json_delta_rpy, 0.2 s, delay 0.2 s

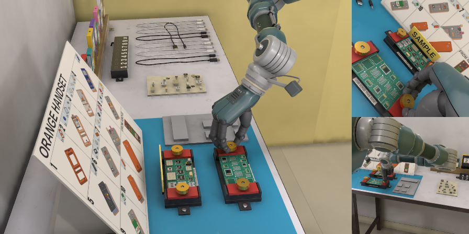R 445 -16 44, 0 1 -100, 95 30 0, 16, tips 10 31 124, 23 61 125, 7 63 125, -10 43 56, -22 42 51. Base. Camera 631 740 616, -7 -84 -54, -100 9 -2

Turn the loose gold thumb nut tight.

{"arm": {"position": {"x": -0.3, "y": 0.1, "z": 0.0}, "rotation": {"roll": -0.2, "pitch": 0.3, "yaw": -15.7}, "grip": 0.00, "thumb": {"thumb_x": 1.6, "thumb_y": 0.6, "thumb_z": -0.8}, "middle": {"middle_x": -0.6, "middle_y": -1.3, "middle_z": -0.5}}}
